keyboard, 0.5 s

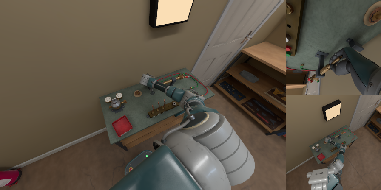R 166 626 558, 89 20 40, -31 92 23, 0, tips 14 43 122, 25 55 125, 6 50 124, -10 43 56, -22 41 51. Base. Head -35 55. Camera 752, 0 82 57, 100 0 0

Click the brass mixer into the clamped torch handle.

> d1 r1
